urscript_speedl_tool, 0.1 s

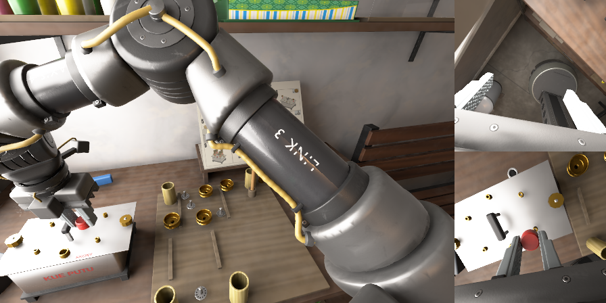R -304 353 300, -1 98 18, 100 0 7, 27. L -502 260 -57, 0 100 0, 76 0 65, 110. Base. Head -34 32. Camera 541, 0 53 85, 100 0 0

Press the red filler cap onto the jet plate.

speedl(in_tool([-0.069, -0.138, -0.005, 0.08, 0.00, -0.61]), a=5) # right
rq_move(255) # right
speedl(in_tool([0.000, 0.000, 0.000, 0.00, 0.00, 0.00]), a=5) # left
rq_move(0) # left
set_base([0.000, 0.000, 0.00])
set_head([0.00, 0.00])
